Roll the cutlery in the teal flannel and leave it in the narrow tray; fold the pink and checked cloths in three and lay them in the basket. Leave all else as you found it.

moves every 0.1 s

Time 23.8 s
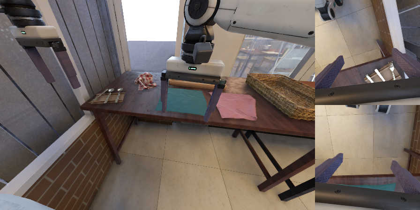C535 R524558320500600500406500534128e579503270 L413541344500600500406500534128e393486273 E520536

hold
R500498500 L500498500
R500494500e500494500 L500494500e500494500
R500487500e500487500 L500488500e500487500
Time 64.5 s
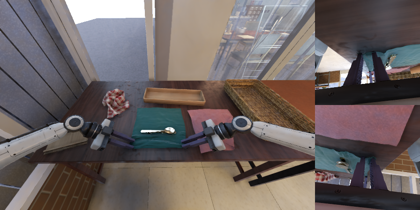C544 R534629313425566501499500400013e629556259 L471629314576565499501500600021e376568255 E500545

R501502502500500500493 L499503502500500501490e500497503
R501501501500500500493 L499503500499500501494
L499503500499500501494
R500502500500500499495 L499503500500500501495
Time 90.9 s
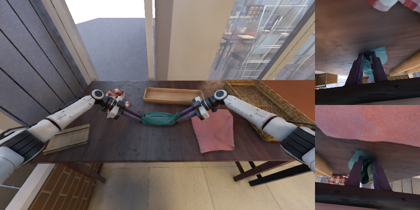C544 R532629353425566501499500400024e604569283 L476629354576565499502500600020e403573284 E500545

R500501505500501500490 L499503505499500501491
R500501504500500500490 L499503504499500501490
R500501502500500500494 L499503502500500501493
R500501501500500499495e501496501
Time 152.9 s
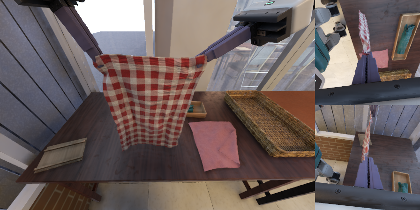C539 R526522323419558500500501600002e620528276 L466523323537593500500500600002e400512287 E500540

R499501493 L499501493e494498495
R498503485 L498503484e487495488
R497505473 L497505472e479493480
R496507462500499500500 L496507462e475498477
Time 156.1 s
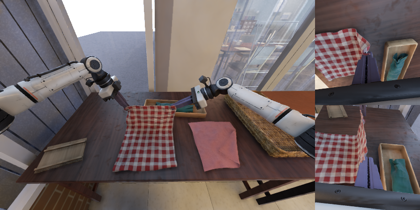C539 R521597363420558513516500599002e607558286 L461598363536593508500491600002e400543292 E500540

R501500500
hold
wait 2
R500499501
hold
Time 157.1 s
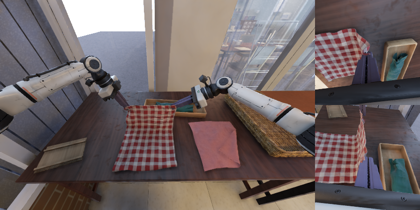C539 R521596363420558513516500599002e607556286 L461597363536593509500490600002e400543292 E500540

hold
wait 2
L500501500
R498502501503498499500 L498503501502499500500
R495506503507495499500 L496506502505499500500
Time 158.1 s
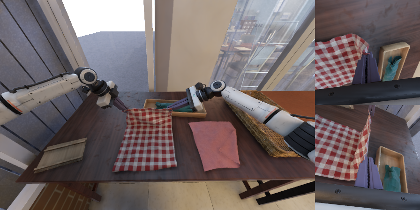C539 R517602365419558512496473596002e602561288 L457603363536590527497472596002e390546284 E500540

R495518486524478498500 L496517485513500500500
R498516480523477499500 L499516480511500500500
R500515477522476499500 L500515477510500500500
R501516475521476498500 L501515476510500500500
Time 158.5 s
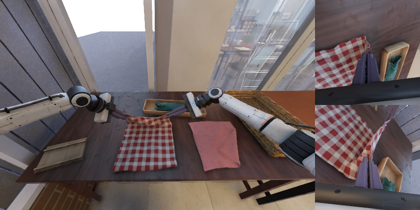C539 R516609358418557506469446578002e602567285 L456610357535584541497457590002e380549273 E500540

R501517476521478498500 L501516476510500501500
R501518477520481499500 L501518477510500501500
R501519479518484500500 L500519479510500500500
R501521480517486500500e508509489 L500519481511500500500
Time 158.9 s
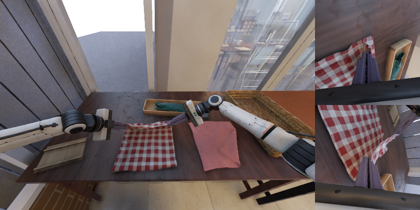C539 R516617347419558498447427542002e604571281 L456618345535576555497442581002e374553263 E500540

R500519482515488500500e508507489 L500518484510500501500
R501517485513490501500 L501515486509500501500
R501512490510493501500 L501511490507500500500
R501508493506496500500 L500507494505500500500
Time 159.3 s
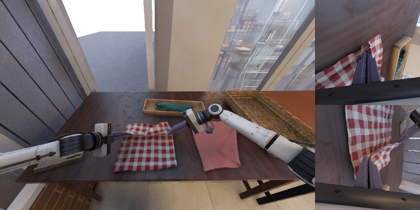C539 R516624341418558498443420518002e607575277 L457624339534568565497432573002e373558256 E500540

L499503498
R500501500501499500500
hold
R500500500
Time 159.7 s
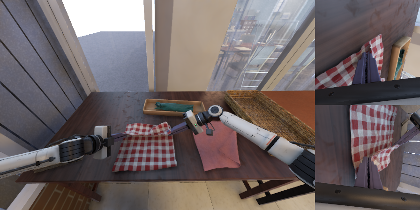C539 R516625340419558498442420515002e607575276 L457625338534567566497430572002e372559255 E500540

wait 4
R500500500
hold
hold
hold
R501499500500500500516 L499500500500500500516
L499499499
R502498500 L499498498
R504498500 L498497497
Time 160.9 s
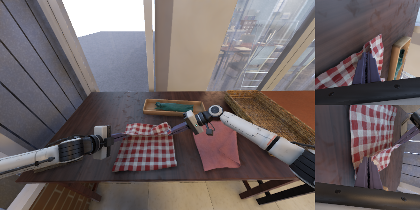C539 R516625340419558498442420515002e607575276 L457625338534567566498431572002e372559255 E500540

R505497501 L498496496
R508494500 L497493493
R512491500 L495489489
R515489498502497498500 L493486485499502501500
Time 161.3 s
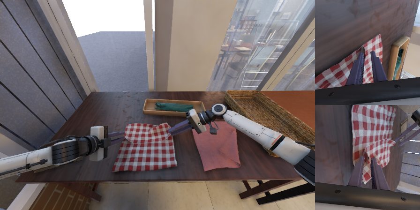C539 R520623340419558498442420515018e609574275 L455622335534567566498430572018e370556252 E500540

R515488496505493496500 L493486483496504502500
R511490492510486493500 L494489482492507504500
R507494487515479489500 L496493482489510506500
R501498482520472486500 L499497483486513507500
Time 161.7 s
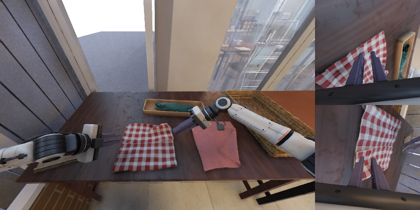C539 R525619337424565493435424497018e611569276 L452617328536574558506437577018e367549249 E500540

R498500479522468483500e496483513 L500499483483515508500
R497500479523467482500e495482514 L502500482482517509500
R498500479523467483504e495484512 L502500482482517509503
R498500478523466483500 L502500482483516509500
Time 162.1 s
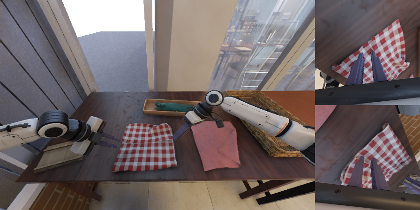C539 R524618327452587488436456437018e610562282 L452617320534590526535462586018e370546257 E500540

R498500479522465484509 L502500482484515509509
R497500478518464487500 L501501482488513510500
R497501477514462489515 L500502482492510510507e511495520
R497502477511459491500 L500504481495508509500
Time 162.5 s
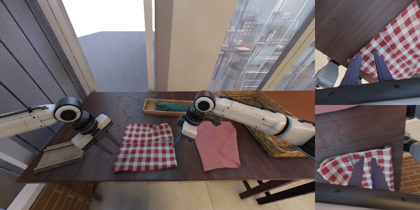C539 R523619317476597496476490403024e606558286 L453617312523597502556485582033e376546267 E500540

R497502477508458492515 L501504481498506509506
R497503476506457492500 L501505481500505510500
R497502476505458492500 L501505481501506510500
R498502478505461492500e485492511 L500504482500505509500
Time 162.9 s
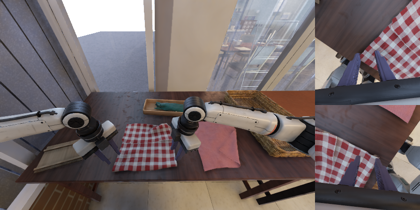C539 R522620307491600496538500408039e600557290 L453619304509600500564494576039e379546272 E500540

R498502481504465493500 L500503485500504507500
R498501486503475495500 L500503489500503505500
R499501491502484497500 L500502493500502504500
R499500495501492499500
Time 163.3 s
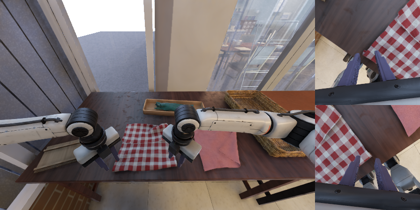C539 R521620301500600500572500430039e596554293 L453620299500600500568500573039e381546275 E500540

R500500499 L501500499500501500500
hold
hold
R500504500 L500503499
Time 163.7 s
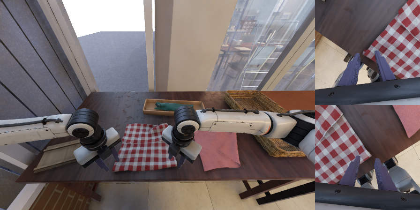C539 R521620301500600500573500432039e596554293 L453620298500600500569500573039e381546275 E500540

R499508500 L501508499500499500500
R499513500500499500500 L501513498500498500500
R499517501500498500500 L501517497
R499519500 L501520497500499500500
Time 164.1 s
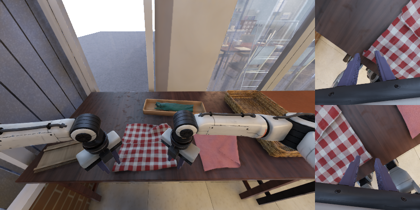C539 R521625301500600500574500433039e595557293 L453626298500600500568500574039e382548275 E500540

R499519500500499500500 L501520497500499500500
R500516501 L501516498500499500500
R500512500 L500511499
R500507500 L500507501
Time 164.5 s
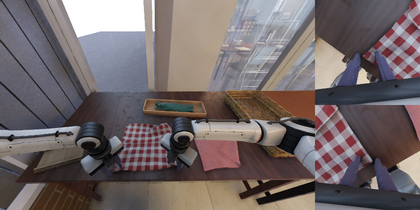C539 R521632301501600500574499433039e595560292 L454632297500600500567500575039e383552275 E500540

R500504500500500500491 L500505500500500500491
R498504501 L501505502
R497504503499500500481 L503505503499500500481
R496504503 L504505504
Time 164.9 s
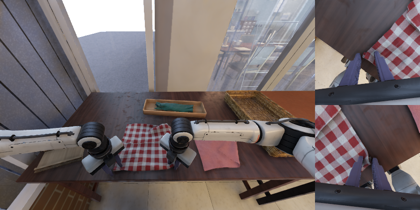C539 R519633302499600500574501433020e594561293 L455633298501600501567499575025e383552276 E500540

R498504503499500499490 L502505503499500501490
R496504504 L502505503500500501490
R497504503500500499495 L502505503500500501493
R497504504500500500500 L502505503499500501495
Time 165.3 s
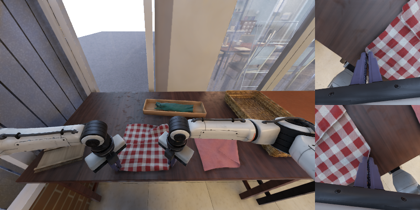C539 R518633303500600500575500433003e592561294 L456632300500600501567499575006e384552278 E500540

R498504504 L503505503
R498504503 L502505503
hold
hold
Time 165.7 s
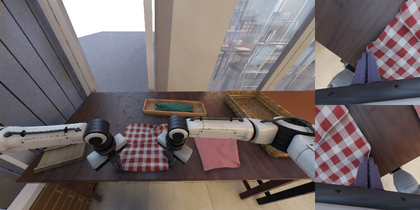C539 R517633304500600500575500433003e591561294 L457632300500600500567500575003e386552279 E500540

hold
R500500503500503501500 L500501503500498498500
R500494506499506503500 L500495507500494496500
R500484511499510506500 L501484511500490494500
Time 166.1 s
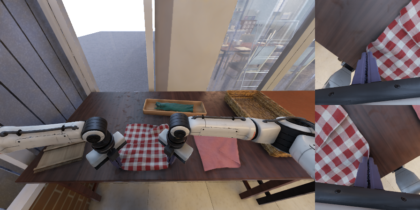C540 R517631305497600499570501429003e593560293 L457631302504600500562498578003e385552277 E500540

R499475514498515509500 L502473515499486492500
R499472519497521511500 L502469521498481490500
R500472524496524511500 L502470526497478489500e491486492
R500473528494527510500 L502472530495476489500e495489496
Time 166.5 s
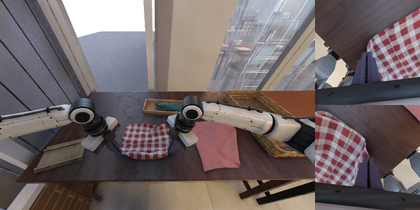C539 R517620313483598498548507413003e600558290 L458619310517599500540493591003e380547274 E500540

R500476530493528510500 L502473533494474489500
R500481531493529508500 L502478535494473492500
R500485532494531505500e498493503 L502484536494472495500
R500493534494532499500 L502493537494471500500
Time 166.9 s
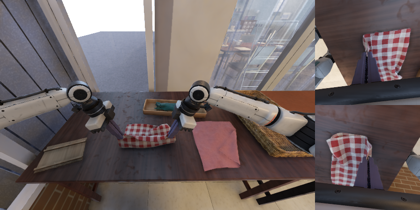C539 R517611326470596499505500400003e601556290 L458610325529596500500500600003e382545275 E500540

R501500536493533495500 L501500538494470505500
R502506534493531492500 L501507537493471508500
R503508530494528491500 L501509532493475509500
R501507522496520492500 L500507523496482508500
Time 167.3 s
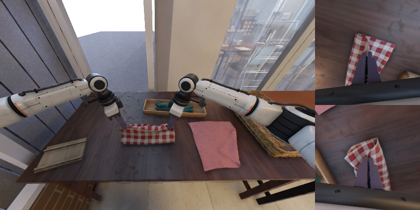C539 R518613342482598500456492411003e591554296 L459612342518598500456509589003e393545286 E500540

R501504513498513495500 L499504515498488505500
R501501506 L499502507499494502500
R500501502500502499500 L500501502500498501500
hold
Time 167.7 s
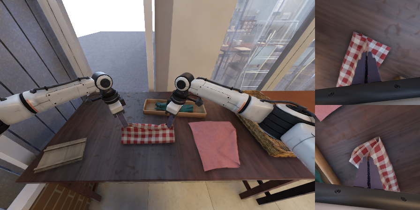C539 R518614344485599500448492415003e586553298 L459613344515599500448508585003e397545290 E500540

R500500500
hold
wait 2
R500503502500501499500 L500503502500499501500
R500506504500503498500 L500507505500498502500
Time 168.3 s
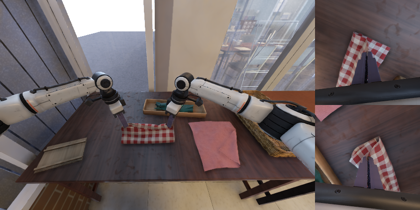C539 R518614345486599500448492415003e586553298 L459613345514599500448508585003e397545290 E500540

R500512508500505497500 L500513508500495503500e509501506
R501517511500507496500 L500518512500493504500e513502508
R501520513499510495500 L500522515500492505500e517504510
R501522514499511494500 L499525516499491506500
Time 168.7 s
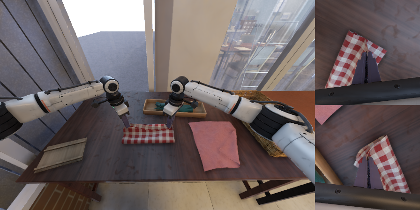C539 R518620348490600500441495420003e580555299 L459619349510600501441505581003e403546293 E500540

R501521514500510494500 L499523516500492506500
R501518513500508495500 L500520513500493505500
R501513509500506496500 L500514509500495504500
R501509505500504497500 L500509506500497503500
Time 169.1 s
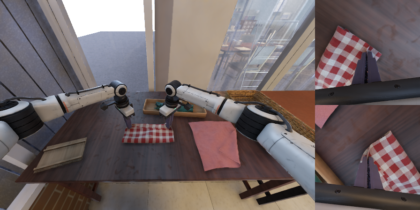C539 R519628354499600500429499430003e571556300 L459628355501600500432501573003e412549297 E500540

R501504503 L499504504501498501500
R501501502501500500519 L499502502501499500519
R502500503 L497500502
R504500504 L496500504501500500500
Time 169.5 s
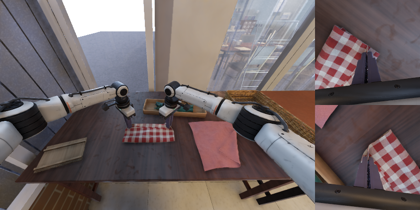C539 R519629356500600500428500430003e570556301 L459630356500600501430500572003e413550297 E500540

R506501506501500500500 L495500506502500500500
R507501507502500500500 L494500506503500500500
R509501508504500500500e507496501 L492500508504500500500
R510499510504500500504 L490500511504500500504
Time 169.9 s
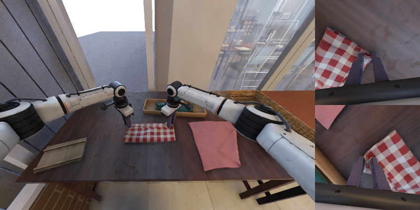C539 R522630358500600503428502430022e572556300 L456630359500600505430497572022e411550297 E500540

R511495511504501500500 L489497511504500500500
R510492509504502500516 L490492509504498500516
R505486503503508501500 L495485503502491500500
R500481495500516501515 L501481494500483499516
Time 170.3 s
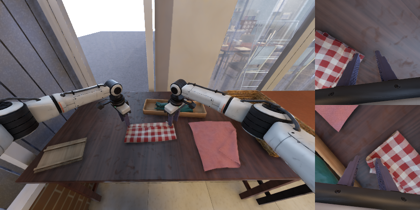C539 R526626362500600509424506435042e576554300 L452626363500600509426494567042e408548296 E500540

R494480485497526502500 L508481484497474498500
R489482478495533502503 L511482477495466497500
R488485477495535503500 L513484475495463497500e496493499
R488488479496532503500 L512487476495466497500e496494499
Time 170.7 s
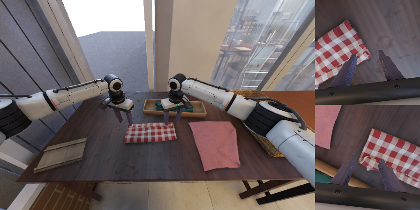C539 R522619354499600503403500474060e578553300 L456619354501600505404499527058e406546295 E500540

R492492483496524502500 L510491482495475498500e498497499
R495495489497516501500 L507495489497484498503e499499500
R497497495 L503498495498492499500
R499499498499502500500 L500499498499497500500
